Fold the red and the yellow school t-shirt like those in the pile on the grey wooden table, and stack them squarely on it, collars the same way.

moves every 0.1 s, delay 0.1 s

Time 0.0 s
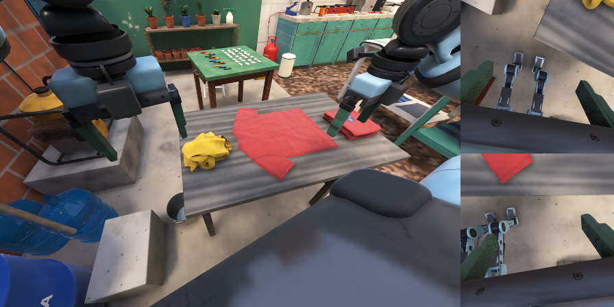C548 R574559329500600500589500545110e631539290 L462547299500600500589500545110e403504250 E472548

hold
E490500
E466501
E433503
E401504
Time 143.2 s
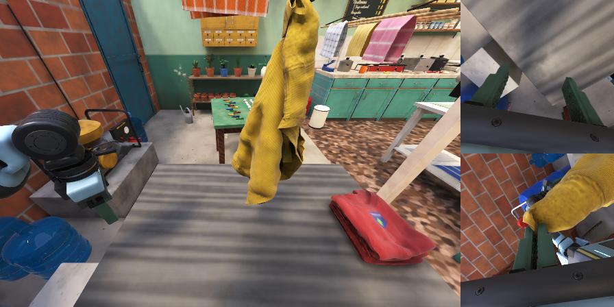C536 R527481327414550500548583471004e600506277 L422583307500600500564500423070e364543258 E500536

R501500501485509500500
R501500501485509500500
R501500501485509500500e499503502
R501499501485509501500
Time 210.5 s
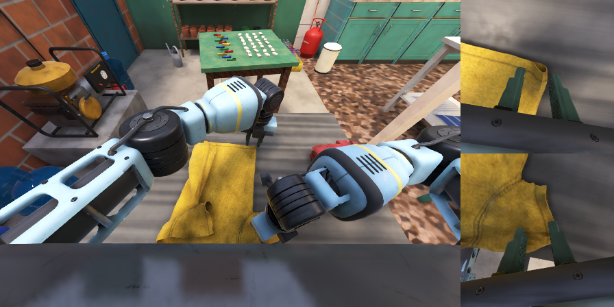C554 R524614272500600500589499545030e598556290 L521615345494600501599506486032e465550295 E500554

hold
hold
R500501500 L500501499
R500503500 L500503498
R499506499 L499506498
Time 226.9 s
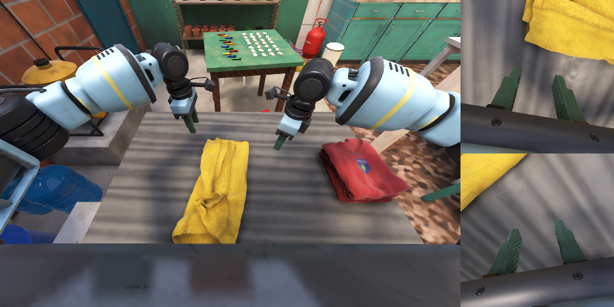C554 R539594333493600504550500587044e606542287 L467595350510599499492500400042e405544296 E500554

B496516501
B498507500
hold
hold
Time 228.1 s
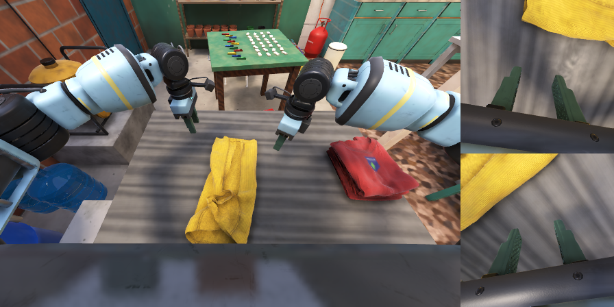C554 R538594331493600504547500588044e606542288 L467595350510599499492500400042e406544297 E500554

R482500481499488498503
R478501477499484498500
R475502475499483498503
R474502475499482497500
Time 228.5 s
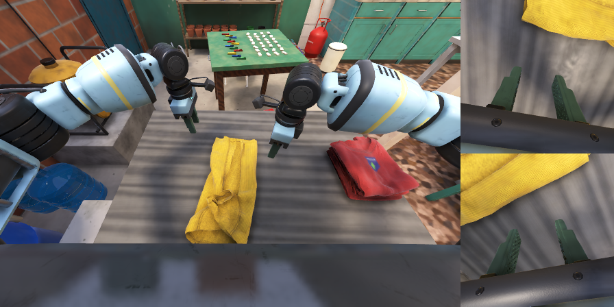C554 R530594323495600502529500596048e602542290 L467595350510599499492500400042e406544297 E500554

R474502475499482497500
R474502475500482498500e479497510
R473503475500483498503
R472504475499483498500
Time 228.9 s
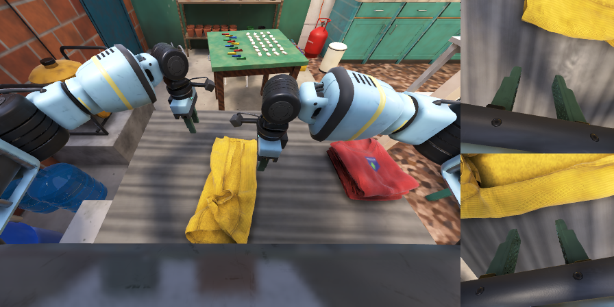C554 R518595312499600501503499600051e593542295 L467595350510599499492500400042e406544297 E500554

R472506475499483499500
R472507476500483500500
R472508476500483501503
R473509478500484500500
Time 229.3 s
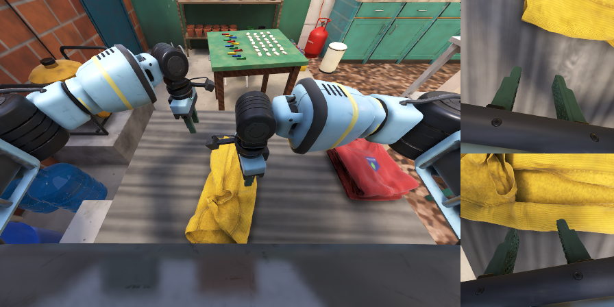C554 R506598302500600500478500597054e581544298 L467595350510599499492500400042e406544297 E500554

R476509481500486500500
R482508486500489500500
R488506491500493501500
R494503495
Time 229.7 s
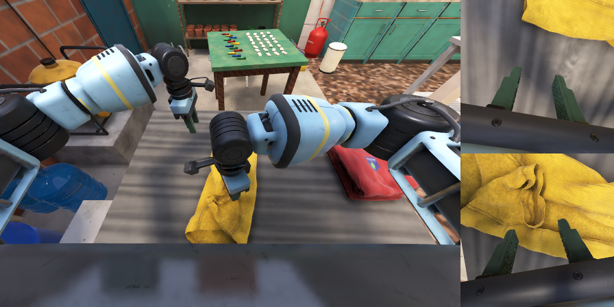C554 R497601295500600500460500592054e573547300 L467595350510599499492500400042e406544297 E500554

R498500498500499500500
hold
hold
R495506497 L496500500
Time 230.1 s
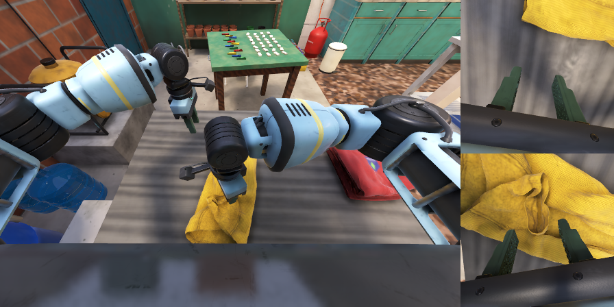C554 R495602294500600500458500591054e572547300 L467595350510599499492500400042e406544297 E500554

R491513494499500500496e491505501 L492500500
R492519495e493508500 L489500500
R497520499500500500490e498510499 L489500500
R500518500e500510498 L490500500
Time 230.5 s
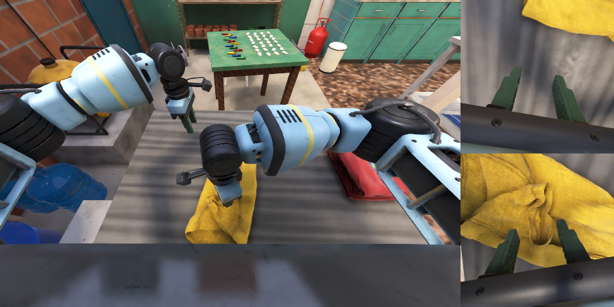C554 R493607292500600500458500591044e570550300 L463594350510599499492500400042e403544296 E500554

R501515500500500500484e501507499 L491501500
R500508500e501504499 L490499500
R500504499500500500482 L490500500
L490500500
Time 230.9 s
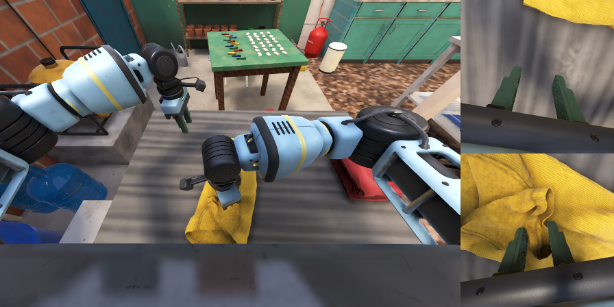C554 R493613292500600500458500591021e569552299 L459595350510599499492500400042e400544294 E500554

R500500500500500500493 L490501500
R500499500500500500494 L490500500
R500500500499500500500 L490500500
R499500501495500498500 L490500500
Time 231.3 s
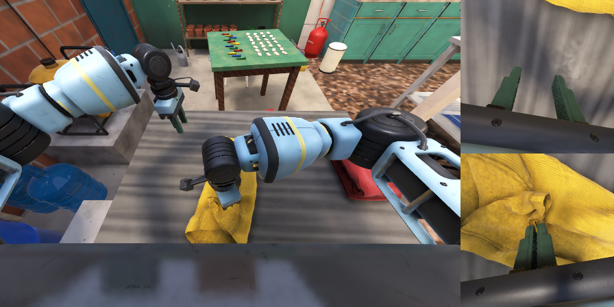C554 R493613292500600500458500591003e570552299 L455595350510599499492500400042e398544293 E500554

R498500504490500495500 L490500500
R497501506486500493500 L494500500
R497502507484500492500 L498500500
R497503507484500492500
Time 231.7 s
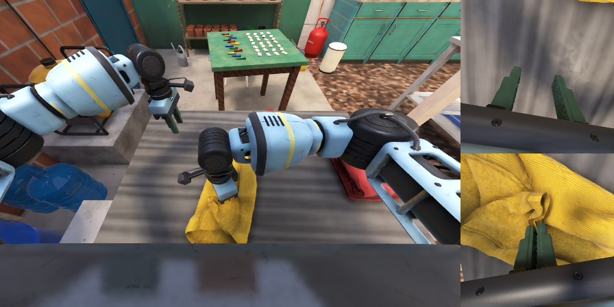C554 R492613294508598483459518589003e564554300 L452595350510599499492500400042e396544292 E500554

R497504507484500492500
R497505507483500492500
R497505508484500492500
R497505506486500493500
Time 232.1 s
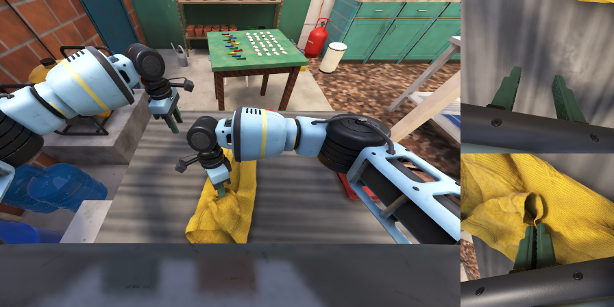C554 R491615297519589459462545581003e553557299 L452595350510600499492500400042e396544292 E500554

R498504504490500495500
R499502503495500497500
R500501501498500499500
hold
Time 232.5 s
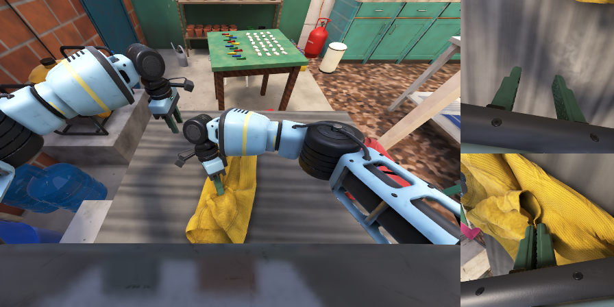C554 R490616298524582448465558574003e547559297 L452595350510600499492500400042e396544292 E500554

hold
hold
R499499503501501500511
R498497506501501500525
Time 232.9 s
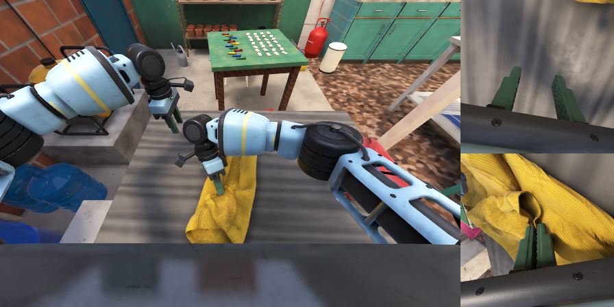C554 R490616298524582448466557574010e547559297 L452595350510599499492500400042e396544292 E500554

R497495507501500500500
R497494507501500500518
R497494508e493491502
R497493508500500500512e492488502
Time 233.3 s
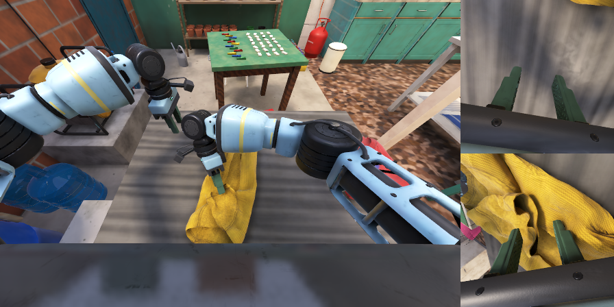C554 R489614301523582448466557575042e545556298 L452595350510600499492500400042e396544292 E500554

R496492507e492490501
R497492506
R499496504
hold
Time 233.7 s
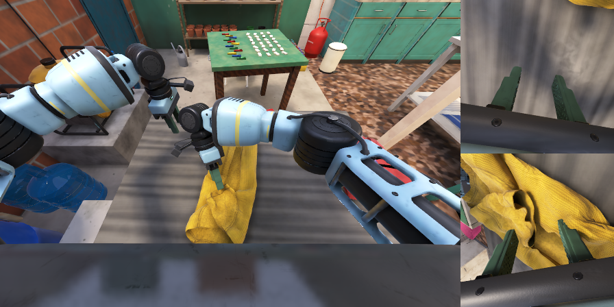C554 R488611304523582448466557575054e543553298 L452595350510599499492500400042e396544292 E500554

hold
hold
R501496501502501500500
R503492503504502501497 L501500501
R506486507507504503500 L502500502
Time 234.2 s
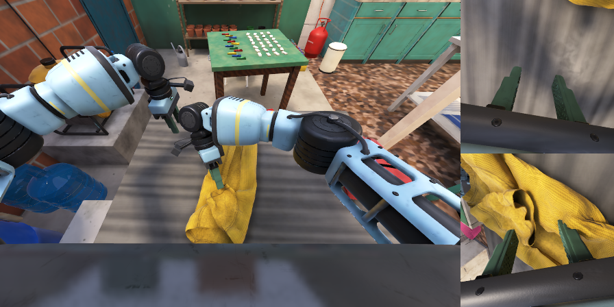C554 R488610304523583450467555576054e545552298 L452595350510599499492500400042e396544292 E500554

R510483511509505504496 L504500502
R513483515511506505500 L506500502500501500500
R516485517512507505500 L507500502500501499500
R521487520511509503500 L510500503
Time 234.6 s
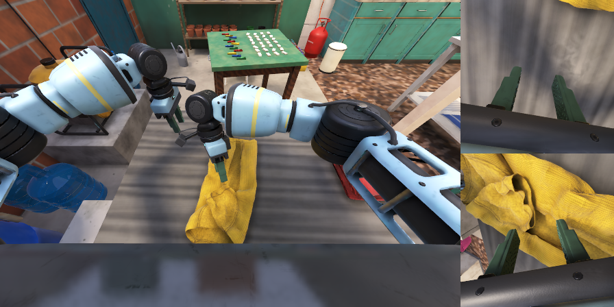C554 R492603310514591461470541586050e558546301 L454595351510599499491500400042e398544293 E500554

R525489522510509502497e533486501 L514501503
R529491525509509502500e534487499 L518502503500501500500
R532493527509509502500e535490497 L521503504
R533494529509510502500 L524504504500501499500
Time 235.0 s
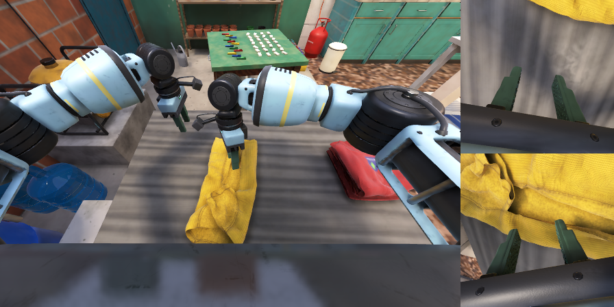C554 R504599320506596474481527595047e572541301 L460595352511599499490500400042e404545296 E500554

R531495531509509502497 L526505503
R526496532509509502500 L527506502
R519500531509509502500 L527507502500501499500
R514506531508510504500 L526511502e520502505
